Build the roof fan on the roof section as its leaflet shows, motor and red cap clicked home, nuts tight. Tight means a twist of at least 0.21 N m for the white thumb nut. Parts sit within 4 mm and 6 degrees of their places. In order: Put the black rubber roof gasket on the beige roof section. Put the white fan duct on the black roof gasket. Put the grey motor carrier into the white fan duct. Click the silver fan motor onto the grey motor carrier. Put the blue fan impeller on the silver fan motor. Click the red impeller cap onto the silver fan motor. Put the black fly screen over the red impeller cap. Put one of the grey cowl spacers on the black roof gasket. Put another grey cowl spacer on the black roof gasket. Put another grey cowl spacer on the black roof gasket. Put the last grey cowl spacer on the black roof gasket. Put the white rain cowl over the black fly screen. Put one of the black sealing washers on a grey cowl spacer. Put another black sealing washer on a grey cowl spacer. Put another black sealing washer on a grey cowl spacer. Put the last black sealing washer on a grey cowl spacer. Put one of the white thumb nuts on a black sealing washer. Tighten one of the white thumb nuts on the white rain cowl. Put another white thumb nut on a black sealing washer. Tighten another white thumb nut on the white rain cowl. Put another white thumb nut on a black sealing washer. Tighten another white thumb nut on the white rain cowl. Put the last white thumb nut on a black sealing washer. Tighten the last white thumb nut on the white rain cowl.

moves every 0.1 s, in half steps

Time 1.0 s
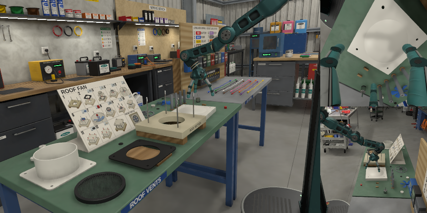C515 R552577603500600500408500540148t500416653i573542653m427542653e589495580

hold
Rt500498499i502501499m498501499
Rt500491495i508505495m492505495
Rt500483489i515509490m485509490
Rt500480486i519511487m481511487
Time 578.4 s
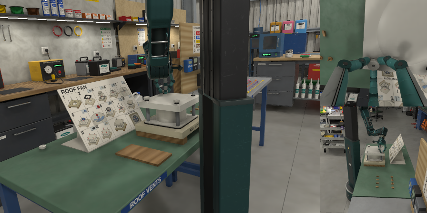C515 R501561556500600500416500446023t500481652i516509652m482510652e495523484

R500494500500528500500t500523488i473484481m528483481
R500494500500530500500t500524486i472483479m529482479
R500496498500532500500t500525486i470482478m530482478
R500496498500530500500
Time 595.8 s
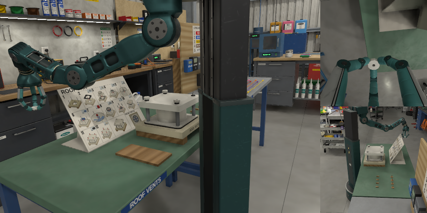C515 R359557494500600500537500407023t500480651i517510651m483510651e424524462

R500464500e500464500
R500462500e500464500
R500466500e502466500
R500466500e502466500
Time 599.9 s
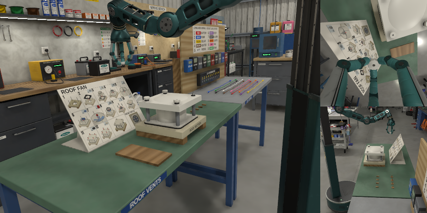C515 R453519531500600500515500401023t500481651i517510651m483510651e509484485

B439502475
Rt500525485i470481478m530481478 B443501477
Ri470481478m530481478 B448501480
Ri470481478m530481478 B454501481
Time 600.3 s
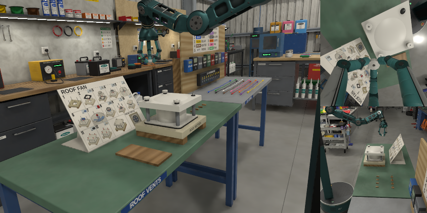C515 R488519539500600500507500400022t500481650i517510651m483510651e538484488

Ri470481478m530481478 B461501483
R496502497i470481478m530481478 B469501488
Ri470481478m530481478 B477500492
Ri470481478m530481478 B486500496
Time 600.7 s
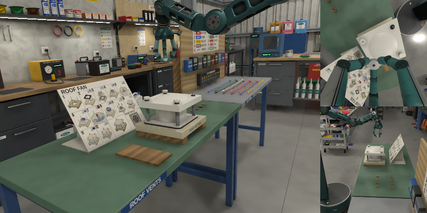C515 R504518541500600500503500400022t500481650i517510651m483510651e554484488

Ri470481478m530481478
Ri470481478m530481478
hold
hold
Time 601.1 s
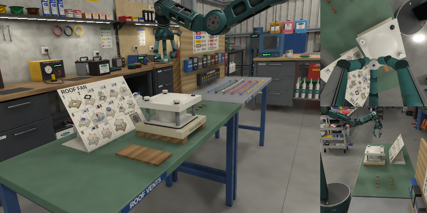C515 R503519541500600500503500400022t500481650i517510651m483510651e555484488

hold
hold
R502498500
hold
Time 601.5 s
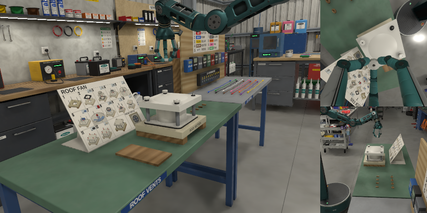C515 R504519541500600500503500400022t500481650i517510651m483510651e555484488

hold
hold
R513512496500498500500
R526526491500496500500
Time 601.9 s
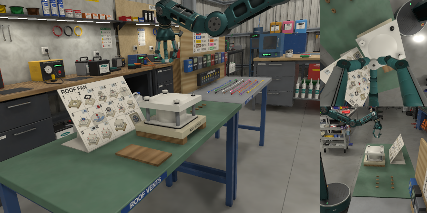C515 R506521541500600500504500400022t500481650i517510651m483510651e556485488

R541544485500492500500
R550556483500490500500
R559566480500488500500
R560568481500488500500
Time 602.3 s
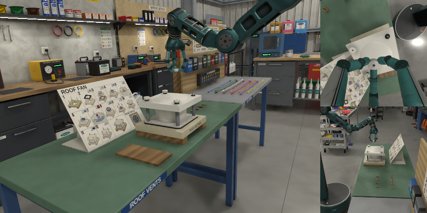C515 R517533537500600500512500401022t500481650i517510651m483510651e565501484

R563570479500490500500
R561568479498490500500
R557564480498490500500
R545556486500492500500
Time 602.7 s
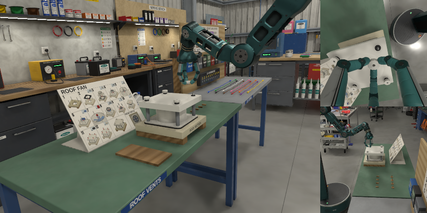C515 R530548533500600500519500402022t500481650i517510651m483510651e578516478

R526548491500496500500
R509536498
R500520500
R500506500
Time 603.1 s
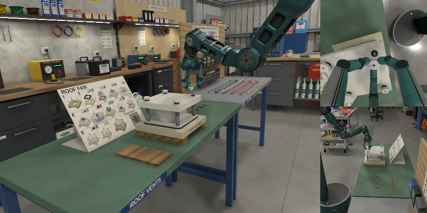C515 R532554532500600500520500402022t500481650i517510651m483510651e583520475

R500500500
hold
hold
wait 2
R498498500
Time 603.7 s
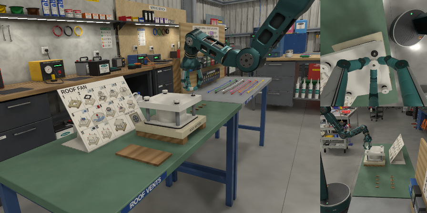C515 R532554532500600500520500402022t500481650i517510651m483510651e583520475

hold
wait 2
R502500500
R506502503
R509504506
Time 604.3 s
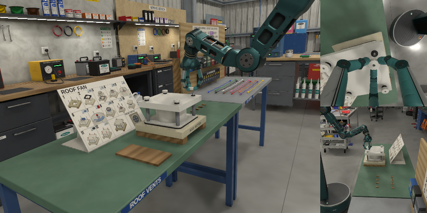C515 R532554532500600500520500402022t500481650i517510651m483510651e583520475

R511504506500500502500
R509504504
R509504504
R508506503
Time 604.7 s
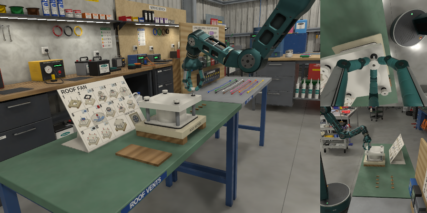C515 R534555533499600500520500402022t500481650i517510651m483510651e585520475

R504510503
R502512500
R502512500
R500510500
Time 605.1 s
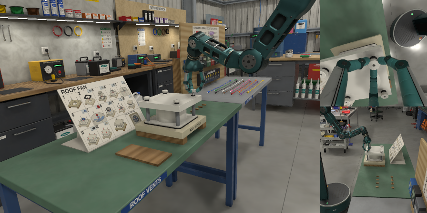C515 R535558534499600499520500402022t500481650i517510651m483510651e586521474

R500510500
R500510500
R500512500
R500512500
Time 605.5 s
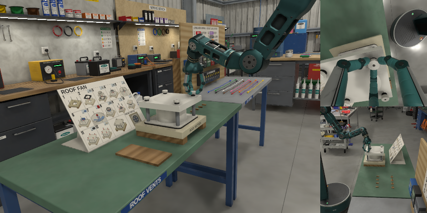C515 R535560534499600500520500402022t500481650i517510651m483510651e586521474

R500500500
hold
hold
hold
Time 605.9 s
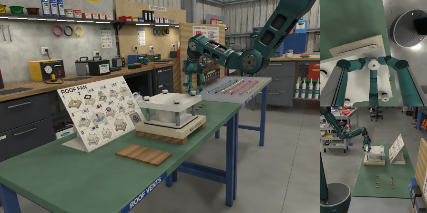C515 R535559534499600499520500402022t500481650i517510651m483510651e586521474

hold
hold
R500500500500534500500
R500500500500570500500
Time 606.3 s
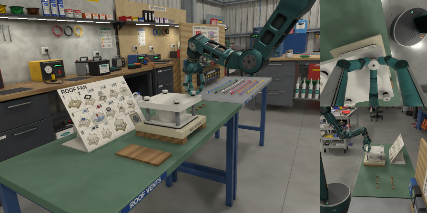C515 R535559534499600500510500401022t500481650i517510651m483510651e585521474

R500500500502582500500
R500500498502582500500
R500500500500584500500
R500500500498584500500
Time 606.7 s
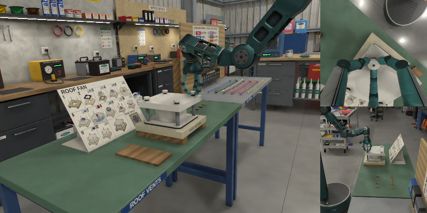C515 R535559534498600501457500410022t500481650i517510651m483510651e577515477

R500500500498582498500
R500500500500578498500t500519490i476486485m524485485
R500500500500552500500t500507497i491495496m509495496
R500500500500520500500t500499500i500500501m500500501
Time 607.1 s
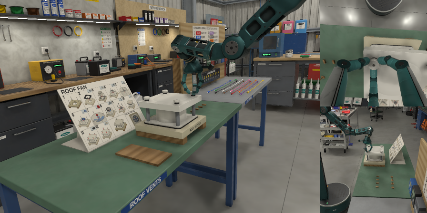C515 R535559534500600501413500451023t500480651i517510651m483510651e571508483

R500502500498496500500t500499500i501500500m499501500
R500504502498474498500t500499500i501501500m499501500
R500504502498442500500t500498499i501501499m499501499
R498502500500412500500i501501499m499501499
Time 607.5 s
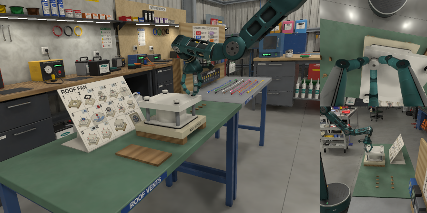C515 R535560534500600500424500435029t500478651i520512652m480511652e573510481

R500500498502400500500
R500500498502398500500t500501500
R502500500500400500500
R502500500500400500500
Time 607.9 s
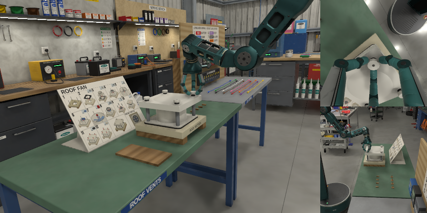C515 R535560534500600500481500402030t500477650i520512651m480512651e582519475

R500500502500398502500
R500500502500406502500t500495502i500500501m500500501
R502498500502438502500i498499501m502499501
R502500500502482500500
